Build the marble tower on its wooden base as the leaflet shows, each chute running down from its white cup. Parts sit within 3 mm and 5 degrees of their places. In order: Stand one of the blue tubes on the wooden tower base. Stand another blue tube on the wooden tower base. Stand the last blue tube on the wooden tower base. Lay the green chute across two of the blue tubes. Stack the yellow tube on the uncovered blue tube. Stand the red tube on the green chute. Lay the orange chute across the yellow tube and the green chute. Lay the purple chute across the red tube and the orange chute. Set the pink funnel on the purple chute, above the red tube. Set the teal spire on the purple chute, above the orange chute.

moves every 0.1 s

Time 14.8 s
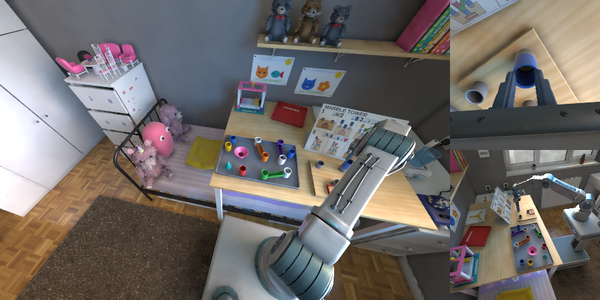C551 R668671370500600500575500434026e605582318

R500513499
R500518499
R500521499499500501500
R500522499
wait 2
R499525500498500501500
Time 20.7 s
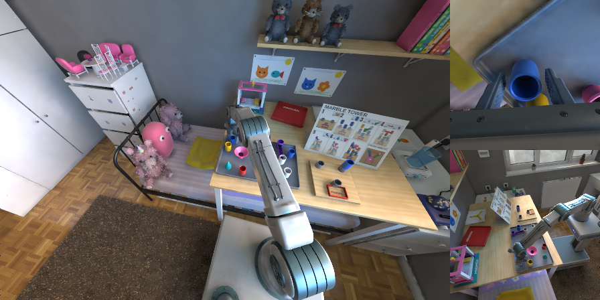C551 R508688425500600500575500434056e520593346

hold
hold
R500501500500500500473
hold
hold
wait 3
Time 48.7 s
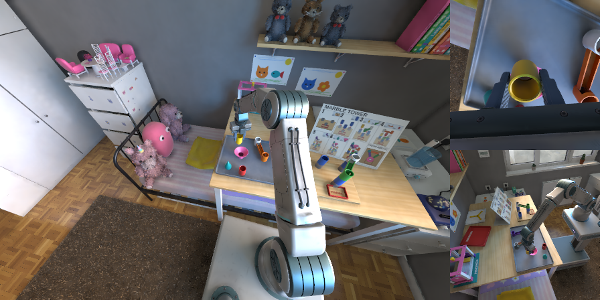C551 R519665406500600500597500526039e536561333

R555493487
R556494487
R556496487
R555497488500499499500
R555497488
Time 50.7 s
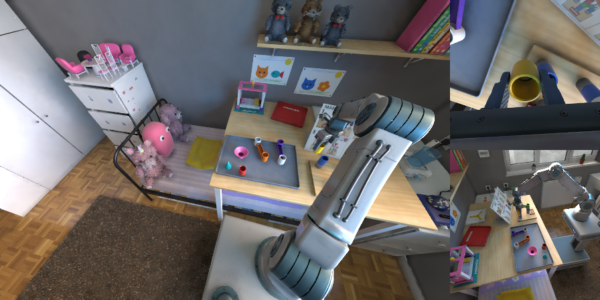C551 R623658383499600501595500532039e587558315

hold
R499501500
hold
hold
R511503494
R523505488
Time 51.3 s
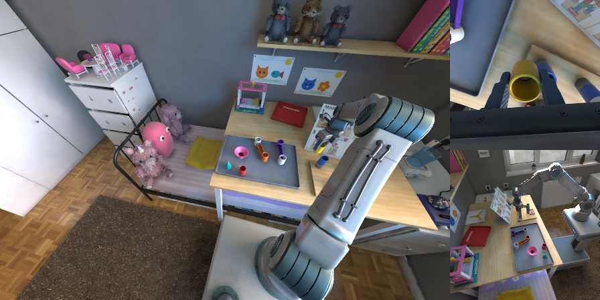C551 R624658383500600501595500532039e588558315

R529507485
R525508487
R517510491
R511513494499500499500
R505513497
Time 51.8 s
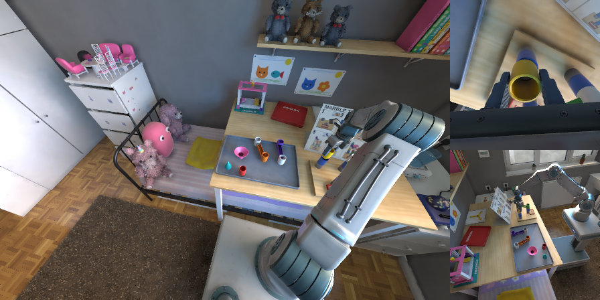C551 R635662377500600500595500532039e594561313

R501513499
R500512500
R500512500
R500513500
R500514500499500501500
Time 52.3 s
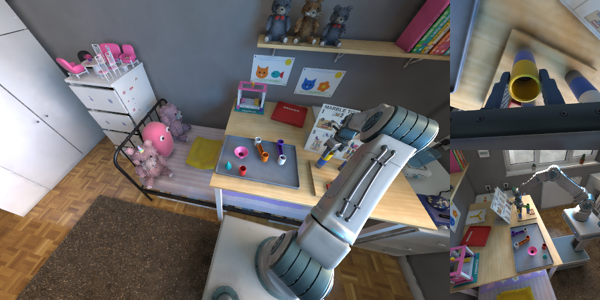C551 R636666377501600500595499532039e595563315

R499513500
hold
hold
R500507500
R500503501500500500516
R500502501
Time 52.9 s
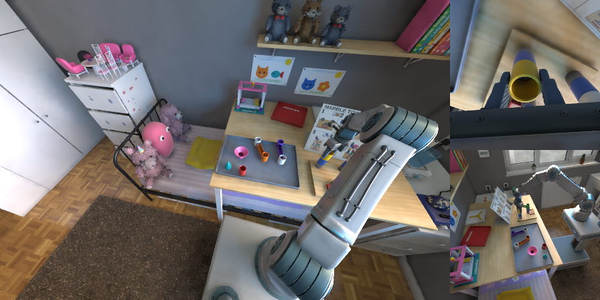C551 R636666377500600500595500532039e595564314

R500501501
hold
R500498500
R500486500
R498471500
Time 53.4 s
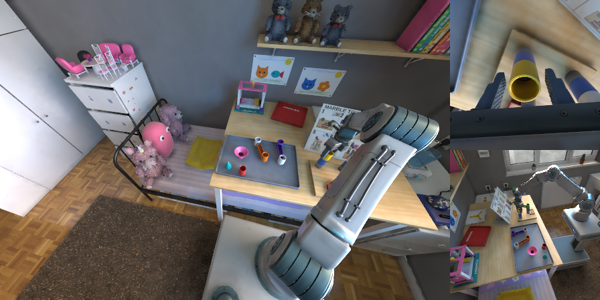C551 R636664377500600500595500532055e594563314

R488459499
R474459497500501500500
R458472496500502500500
R448487495500503500500
R443501495500504500500
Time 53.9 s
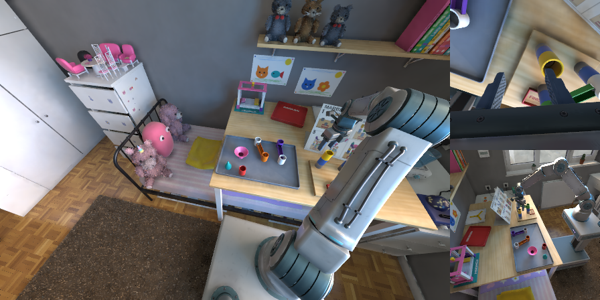C551 R621648376501600500595499530055e583549308

R443508494500504500500
R443513494499504501500
R443515494499504501500
R443516494500504500500
R443515494500504500500
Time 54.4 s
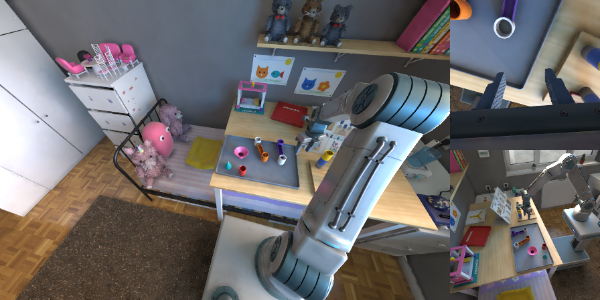C551 R594653373500600500597500523055e569541307

R443515494500504500500
R444515495500504501500
R444515495500504500500
R444515495500504500500
R443516495500504500500
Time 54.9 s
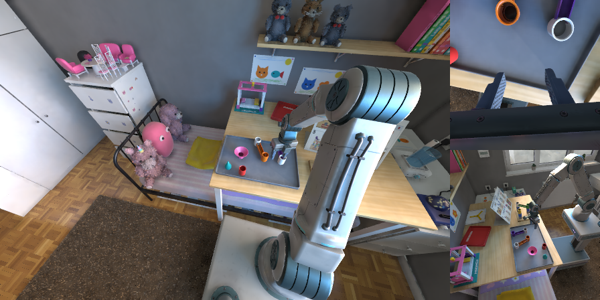C551 R565660370501600500599499516055e556539310

R443516494500504501500
R444516494500504501500
R444516494500504500500
R445518495500504500500
R448519495500503500500
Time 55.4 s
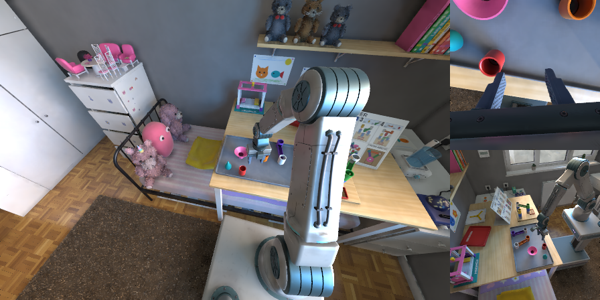C551 R536668366500600500600500509055e541541315

R459519496500502500500
R472517497500502500500
R487511499
R496505500
hold
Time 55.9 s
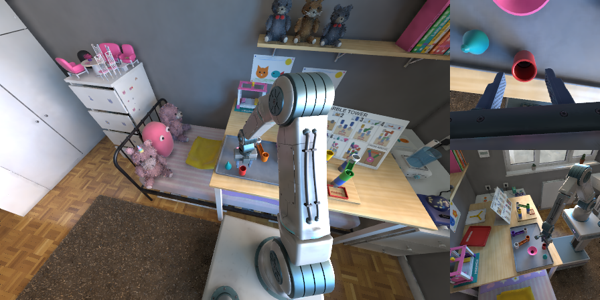C551 R520675365501600500600500505055e533545318

hold
R500511500501500501500
R500521500
R500526499
R499524500
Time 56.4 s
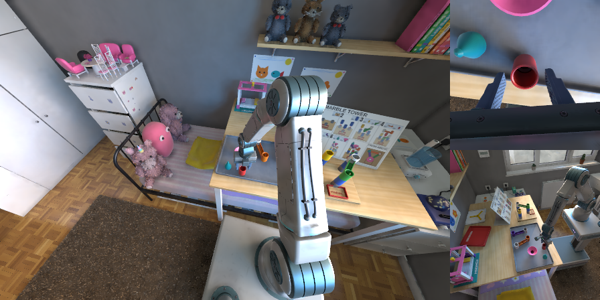C551 R520682365500600500600500505055e532549322

R500520500
R500515500
R500509500
hold
hold
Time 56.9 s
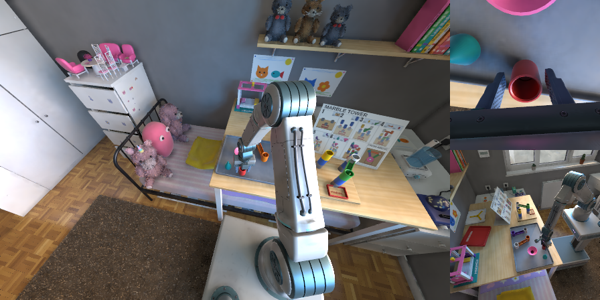C551 R520688365500600500600500505055e531553326

R501500500500500500474
hold
R500501500
hold
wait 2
R504488500
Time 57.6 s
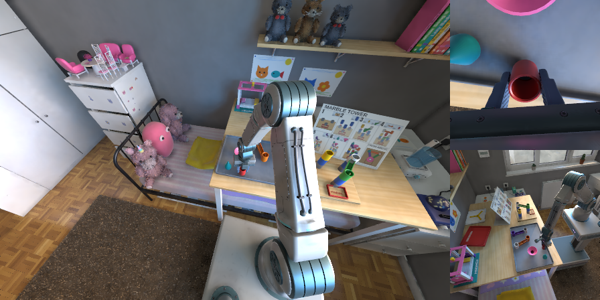C551 R520688365500600500600500505038e531553326

R510476499
R525470497500503500500
R539474495500506500500
R549478495500509500500
R551481494500509500500
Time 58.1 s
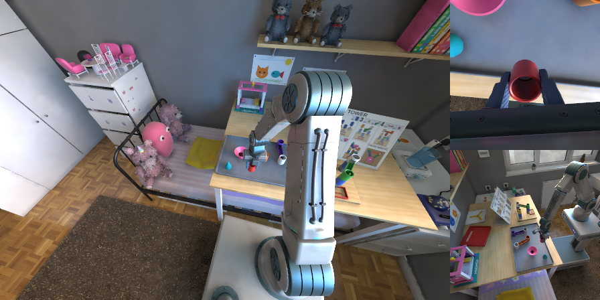C551 R534675363500600501600500498038e541543317

R552484495500509500500
R552486495499509500500
R553486494499509500500
R553486494500509500500
R553487494500510500500
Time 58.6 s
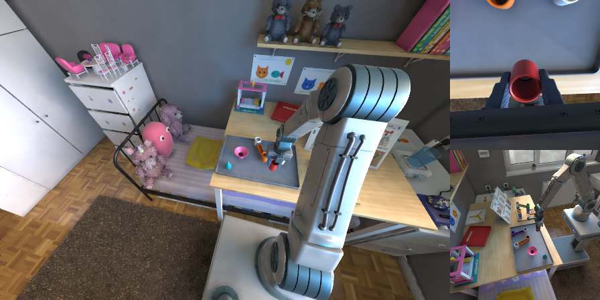C551 R559667361499600500599501483038e554538309

R553487495500510499500
R553487495500509499500
R553487495500509500500
R554487495500509500500
R554487494500509500500
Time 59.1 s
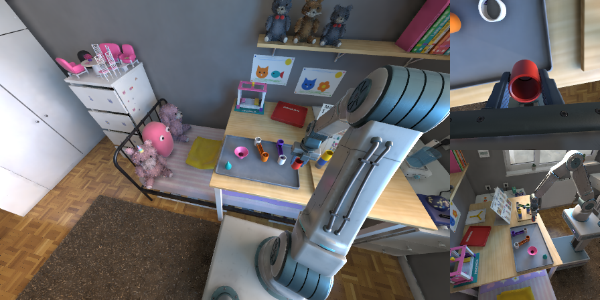C551 R589659358500600501594501465038e565537304

R552487494500509500500
R552487495500509500500
R553487495500509499500
R553487494500509499500
R553487494500509500500
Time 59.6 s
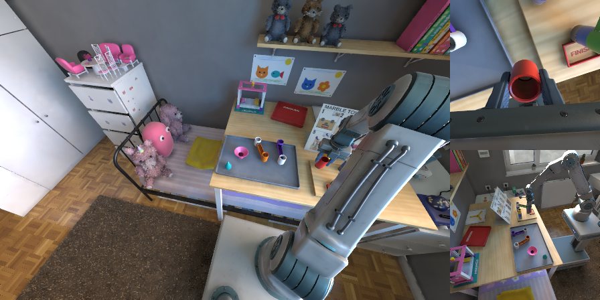C551 R616652355500600501587500451038e574539301

R553488495500509500500
R552489495500509500500
R549490495500509500500
R541494495500507500500
R530499497500504499500
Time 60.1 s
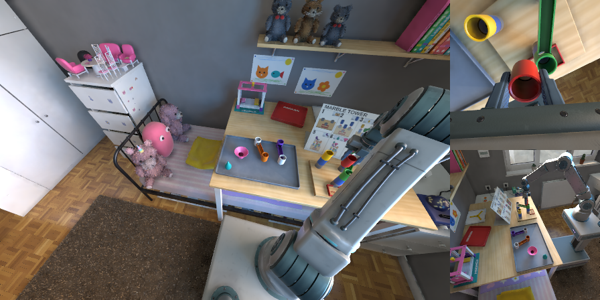C551 R642646353499600500578501438038e585545302

R515501499500502499500
R505501500
hold
hold
R500504490
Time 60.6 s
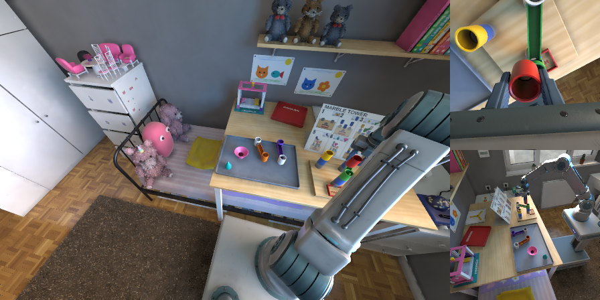C551 R646646352500600500577500437038e587547302

R500508481
R501512480500500501500
R501515487
R500515495
R500513498
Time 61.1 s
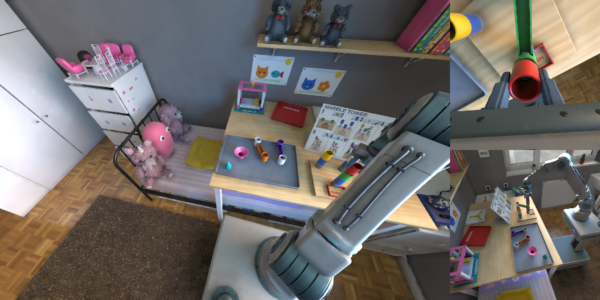C551 R646651346499600500577501437038e588547300

R500512500
R500512500
R499512500499500500500
R499513500499500501500
R499512500
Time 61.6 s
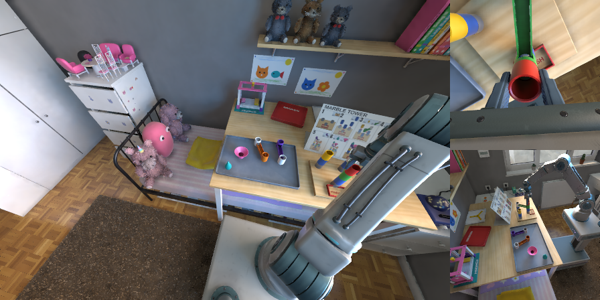C551 R647654346500600500577500437038e590548301

hold
hold
R500506500
R500503501500500500517
R500502501
hold
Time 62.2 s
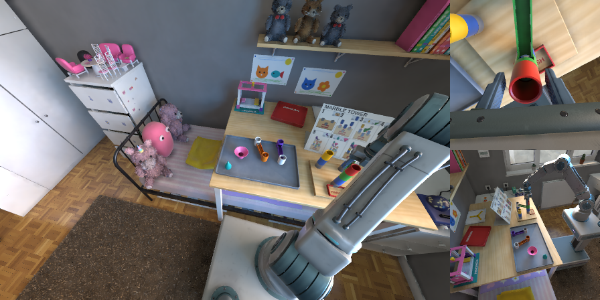C551 R646655346500600500577500437055e589548301

R500500500
R500498500
R500485500
R498470501
R491459505500499500500
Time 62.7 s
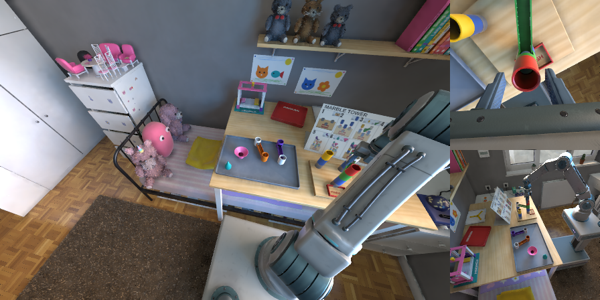C551 R646646346500600500577500437055e587545299

R481458512500497500500
R468471522500493500500
R457488528500489500500
R452504532500487500500
R452513532500486500486
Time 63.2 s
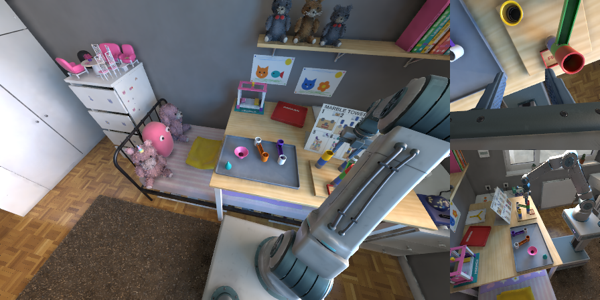C551 R627637359500600500587500450055e577539299

R453518532500486500500
R453521531500486501500
R454521531500487500500
R454522530500487500500
R453521531500487500500
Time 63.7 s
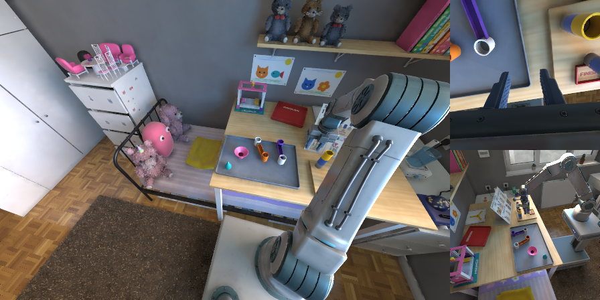C551 R605646373500600500595500470041e570542307

R454521531500486500500
R454521531500486500500
R454521530500487500500
R454521531500487500500
R454521531501487500500
